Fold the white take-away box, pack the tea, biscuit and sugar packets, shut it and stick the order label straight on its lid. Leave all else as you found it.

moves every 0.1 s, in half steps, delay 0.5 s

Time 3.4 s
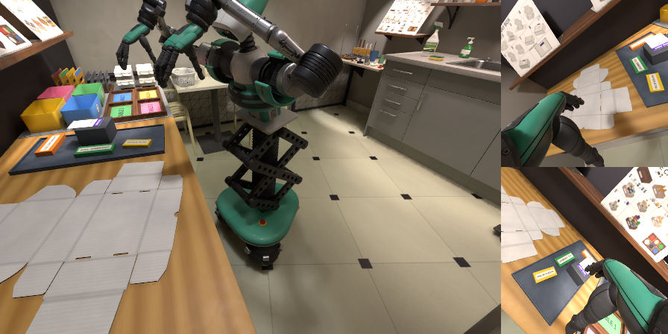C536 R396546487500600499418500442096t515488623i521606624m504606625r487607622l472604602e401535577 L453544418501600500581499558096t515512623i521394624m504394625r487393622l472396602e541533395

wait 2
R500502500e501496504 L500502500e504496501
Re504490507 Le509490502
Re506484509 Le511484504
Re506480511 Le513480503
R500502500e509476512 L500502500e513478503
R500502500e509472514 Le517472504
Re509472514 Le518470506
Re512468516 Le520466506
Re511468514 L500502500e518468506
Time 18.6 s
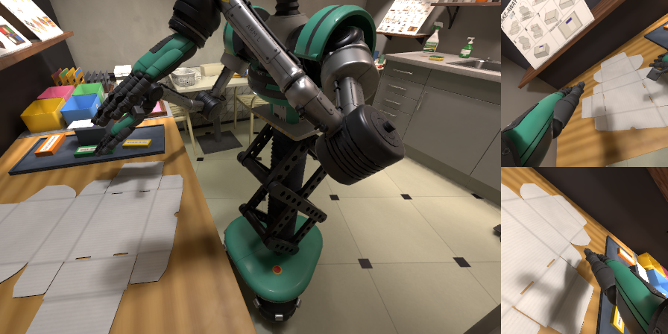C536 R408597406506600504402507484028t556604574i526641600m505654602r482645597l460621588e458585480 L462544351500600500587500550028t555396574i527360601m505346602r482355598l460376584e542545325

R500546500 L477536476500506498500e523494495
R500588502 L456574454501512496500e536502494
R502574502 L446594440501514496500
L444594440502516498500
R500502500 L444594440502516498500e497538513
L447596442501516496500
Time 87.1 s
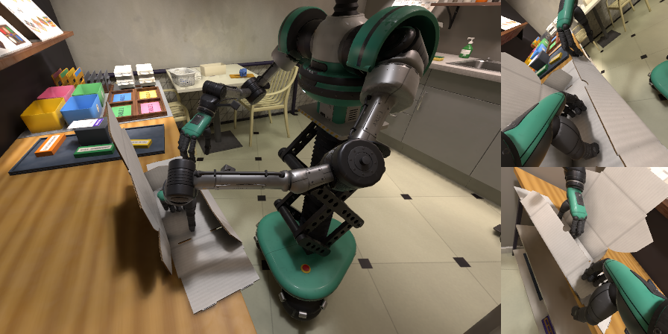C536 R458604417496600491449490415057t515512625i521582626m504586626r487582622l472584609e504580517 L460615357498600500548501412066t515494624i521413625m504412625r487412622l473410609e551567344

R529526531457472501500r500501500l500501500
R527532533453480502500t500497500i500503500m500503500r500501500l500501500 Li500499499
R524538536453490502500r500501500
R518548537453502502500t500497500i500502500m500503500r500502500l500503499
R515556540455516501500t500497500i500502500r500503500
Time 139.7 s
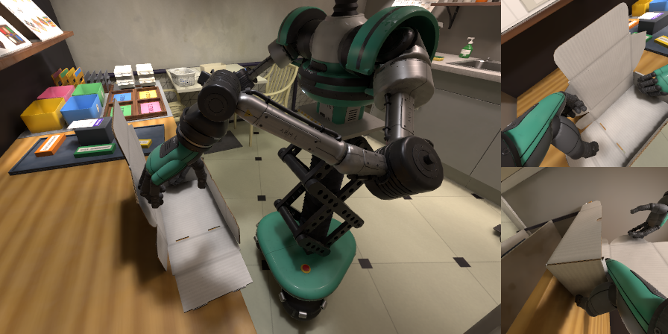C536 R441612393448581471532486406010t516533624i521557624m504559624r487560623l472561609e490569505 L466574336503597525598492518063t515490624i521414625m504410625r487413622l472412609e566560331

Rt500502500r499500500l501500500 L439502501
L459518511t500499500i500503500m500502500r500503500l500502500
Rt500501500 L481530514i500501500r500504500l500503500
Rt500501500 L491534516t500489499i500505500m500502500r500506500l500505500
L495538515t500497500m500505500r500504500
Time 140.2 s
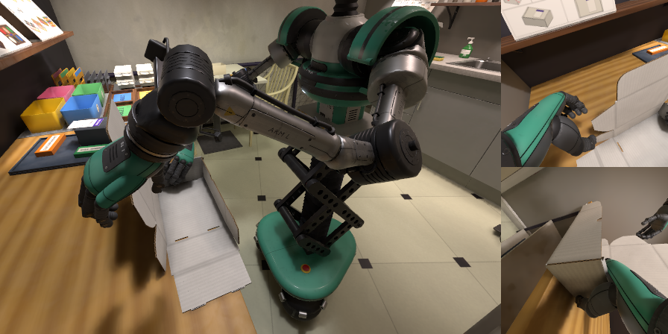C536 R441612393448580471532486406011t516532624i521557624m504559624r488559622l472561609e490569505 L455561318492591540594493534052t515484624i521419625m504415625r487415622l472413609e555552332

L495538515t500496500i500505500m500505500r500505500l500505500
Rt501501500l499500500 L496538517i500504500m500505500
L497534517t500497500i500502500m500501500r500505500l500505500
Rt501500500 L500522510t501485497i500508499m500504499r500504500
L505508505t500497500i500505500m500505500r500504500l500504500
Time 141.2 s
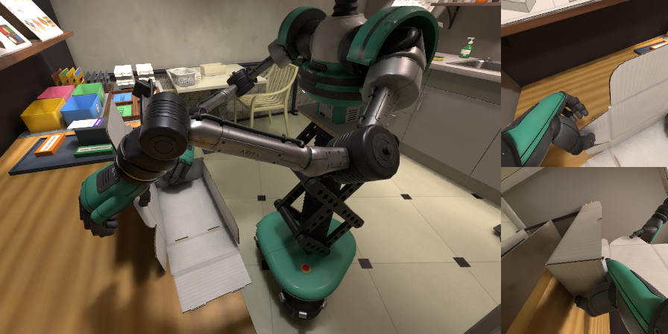C536 R441612393448580471532486406012t516531625i521557624m504559624r487560622l472562609e490569505 L447575325491591540593494535032t516474623i521429625m504425625r487427622l472425609e550556337

L518500506i500504500m500505500r500505500l501506500
L520500508498500502500i501504500m500505500r500504500
L520500506m500505500
L513500503500500502500t501491499i500503499m500501499
Lt502479495i499509497m500503498
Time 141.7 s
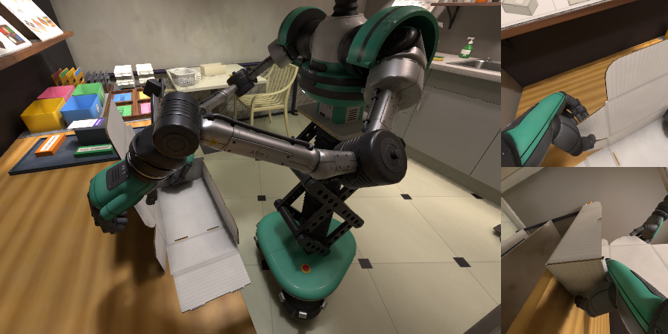C536 R441612393448580471532486406012t516531625i521557624m504559624r487560622l472562609e490569505 L449574325489591539593496535031t515480624i520435625m504433625r487434622l472432609e554558336

Lt503467489i499515494m500506497r500504500l500503500
Lt503469487i499516493m500508497
Rr501500500 Lt502481491
Rl501500500 Lt501486494i499515494m500505499r500504500l500505500
R498506502500500502500t499504500i500501502m500499501r500498500l501498500 Lt501490497i500511497m500504500r500504500
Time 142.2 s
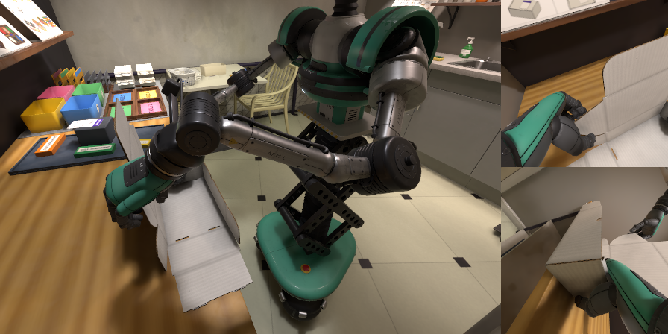C536 R441612393448580471532486406012t516531625i521557624m504559624r487560622l472562609e490569505 L454574327487591538593499536021t515475624i521440625m504439625r487439622l473437609e560561334

R498506502500494502500t499505499i500503501m500501501 Lt501492498r500504500l500505500
R499504504501490504500t499509497i500499499m500499499r500496499l500496500 Lt501495499i501508498m500501500
R497504505499486504500t500514495i500496497m500498498 Lt500499500i500505498m500500501
R497502505499486504500t500515495i500495498r500497499l500499500 Lt499502501i500503499m500498501
Rl500498500 Lt499504502i500501500
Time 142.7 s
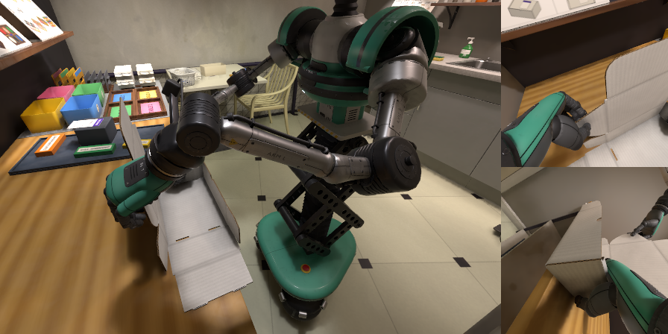C536 R441612393448580471532486406012t516531625i521557624m504559625r488560622l472562609e490569505 L454574327487591538593499536000t516458620i519445623m504445623r487444622l473443609e560561334

R498504502 Lt499502501i500502500m500501500r500501500
R500508502r500497499 Lt500502501i500501501m500501501r500503500l500502500
R501514504l501497499 Ll500503500
R501520506 Lr500503500
R504526507 Li500501500m500501500r500502500l500502500
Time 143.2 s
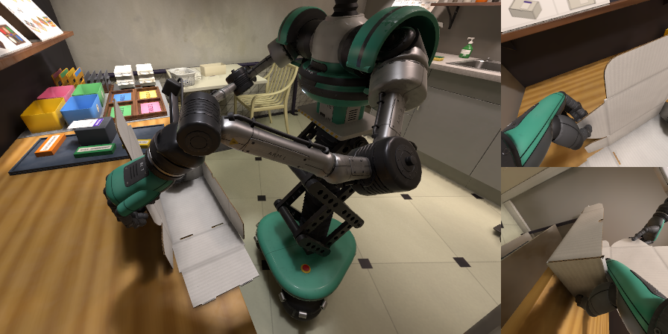C536 R441612394450580467540488409007t516534624i521555623m504557623r487558622l472559610e489567506 L454574327487591538593499536002t516462622i521447624m504445624r487447622l473446609e560561334

R504530509498498502500r501497499l500498500 Lt499500500
R504534509 Lr500501500l500501500
R504534509 Lm500501500
Rl501499499
Lt500501500
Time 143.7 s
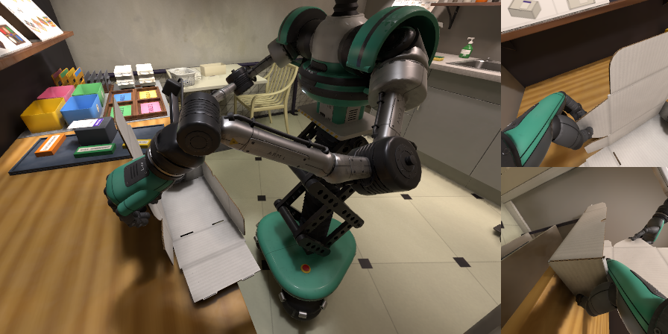C536 R441612394450580467541488409006t516535624i521555623m504557623r487557622l472558609e489567506 L454574327487591538593499535004t516465624i521448625m504445625r487451622l472449609e560561334

hold
hold
Lt500500501i500491501m500493500r500490500l500488500
Lt499499501
L494502499i500493500l500490500
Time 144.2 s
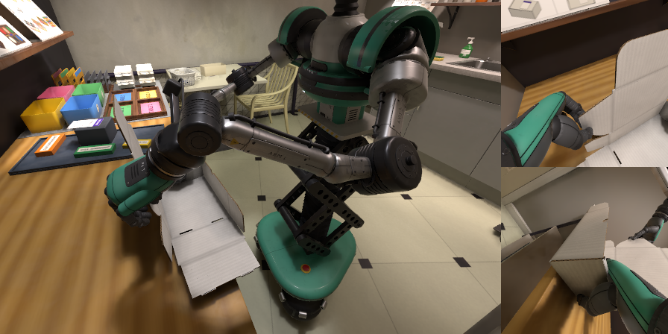C536 R441613395451581467541487410006t514536623i521556624m504558624r488558622l471558609e489568506 L454574327487591538593499536003t515466624i521448625m504447625r487452622l472450609e560561334

Lr500494500l500496500
hold
Lt500499499
hold
Rt503514495i500496499m500498500
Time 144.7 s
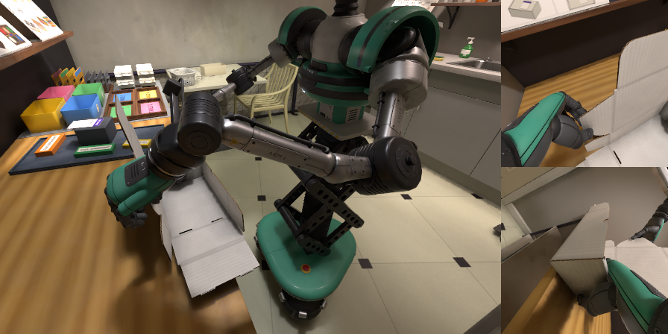C536 R441613395451581467541487410006t514536623i521556624m504558624r488558622l471558609e489568506 L454574327487591538593499535011t515467625i521442626m504442625r487445622l472441609e560561334

R505532503504498509500t504520492i500493497m500497499
R507532503511498512500t503516494i500494498
R506532501513498512500t501505499i500498500m500499500r500499500l501500500
R506532501513500512500t500499500i499500500m500501500r500501500l500501500
R505534503508500510500t500499500i500501500 Lt500499500
R503536505504500509500t501501500i500499500m500500499r500499500l499500500
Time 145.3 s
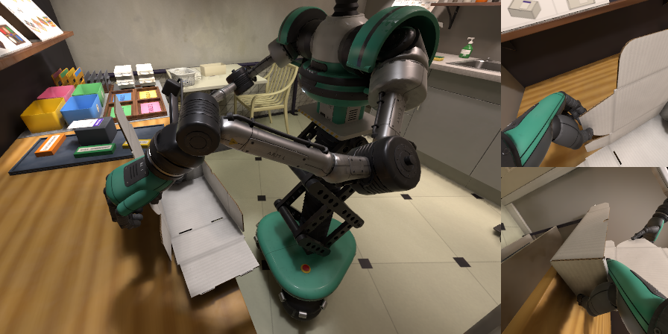C536 R441613395451581467541487410006t514536623i521556624m504558624r488558622l471558609e489568506 L454574327487591538593499535012t515467624i521439625m504440625r487439622l472437609e559561335

R504538507t501501500i500501500m500501500r500501500l500501500
R504540507502500508500
Ri501502500r500501500
hold
Rt502503499i501503501
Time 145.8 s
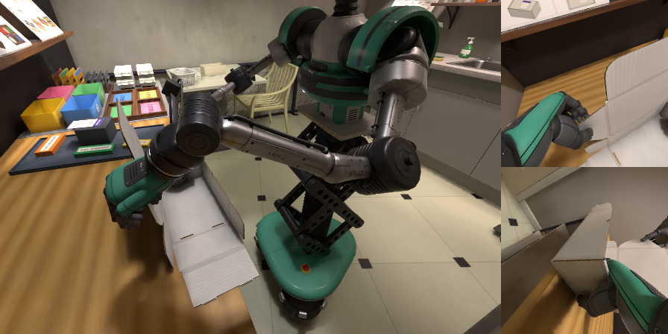C536 R441613394448581475542498409008t513534624i521556624m504558624r488558622l472559609e488566503 L454574327487591538593499536012t515467624i521439625m504440625r487439622l472437609e559561335

hold
Rt502504499 Lt501499500
Ri501504502
Rt503500501i501506503m500502502r500502500l501503500 Lt501502500i500497500m500497500r500497500l500497500
R497528507503498514500t502504499i501505502m500502501r500498500l501499500 L493500497t500505499i500495500m500494500r500495500l500494500
R491520504505498522500t502510497i500502501m501500500 Lt500503499i500498500m500498500r500498500l500497500
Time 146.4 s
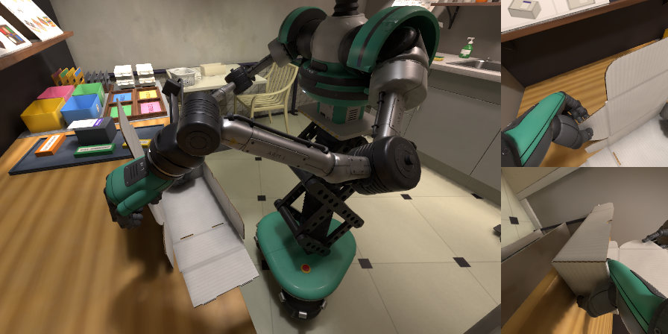C536 R442613394446581475541500409009t513533624i520555623m504559624r487559622l471560609e488566503 L454574327487591538593499536012t515467625i521439625m504440625r487439622l472437609e559561335

R486512501505500523500t502517494i500498499m501497498 L491502498t500506500i500494500m500494500r500494500l500494500
R485506499505500523500t502520493i500494498m500496498 L493504497t500507500i500493500m500493500r500493500l500493500
R489504496507500521500t502528487i499487495m500494498r500496498 Lt500508500
R489504496510500518500t502529485i499485493m500493497 L496502499t500504500
R493502497513500514500t502530484i499483492m500492497r501493497l500499500
R493502497513500514500i500482493r501494498 Lt500499500
Rt501529485r501495498
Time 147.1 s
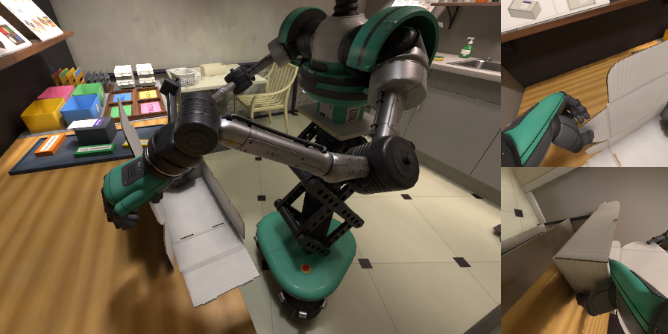C536 R440613395440577478542507409006t517537623i521558624m504559624r487558622l472559609e488566503 L453574327487591538593499535024t515473624i521434625m504434625r487433622l472431610e559560335

R496502499i499481492m501493497
Rr500498499
hold
hold
Rt497530485
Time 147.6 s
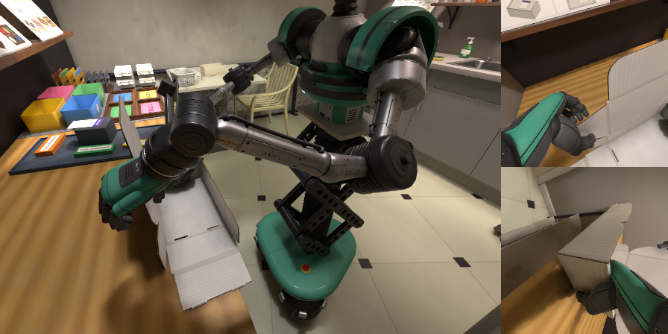C536 R439612394433572485542520411003t519540623i522559624m504557624r488554621l472558609e487565500 L452574327487591538593499536034t515478624i521429625m504429625r487428622l472426610e558560335

hold
L502502500
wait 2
R498504500503502503500
Rt496530484
L502496498t500503500i500497500m500497500r500497500l501497500
L503476487500498498500
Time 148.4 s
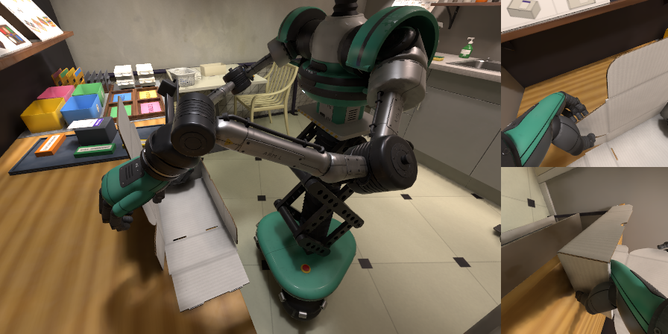C536 R439612394432572485542520411003t520539623i523558624m504557623r487554621l472558609e487565500 L452574327487591538593499535034t515478624i521429625m504429625r487428622l472426610e558560335

L507454474500494498500t500503500i500497500m500497500r500497500
L507442468502492498500t500504500i500496500m500496500r500496500l500496500
R497502503 L508444470502492498500
R493502516t495530484i497480491r501498500 L506464478
R490504529
R485504544
R483506553t498529484r500499500 L497504507502502500500t500502500i500499500m500499500r500499500l500499500
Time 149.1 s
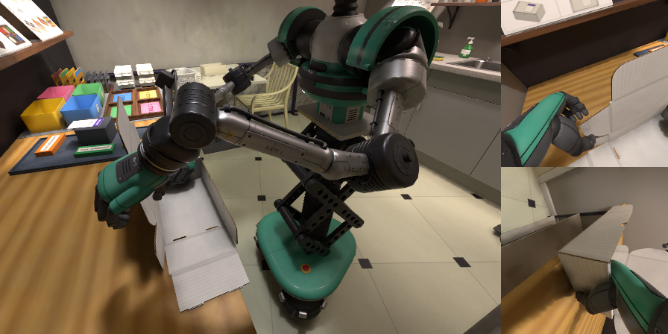C536 R439612394433572485542520411003t519539623i523558624m504557623r487554621l472558609e487565500 L453569324487592538593498537039t515480624i521426625m504426625r487425622l473423610e558558334

R480506561500502502500r500501500e501490551 L497524533514508497500
R479506566e503488554 L499546562525516495500t500502500i500498500m500498500r500498500l500498500e501522512
R478506570e506488558 L498558576532520495500
R479506572r500497499 L496560577532520495500t500502500i500498500r500498500
R478506570 L495564573530518496500m500499500
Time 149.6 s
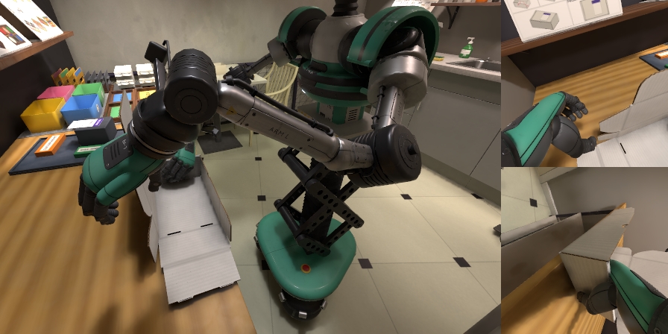C536 R438612398432572486541521411003t516540623i516558624m504557623r488554621l472558609e487564504 L455562319486591538591497541046t515483624i521423625m504422625r487422622l473420610e556554332

R478506570500502502500r500496498 L494568567526516497500
R479506566r500498499 L490580549518512496500
R482506559 L487592534510506498500
R484506548 L484598522
R488506537 L485596517
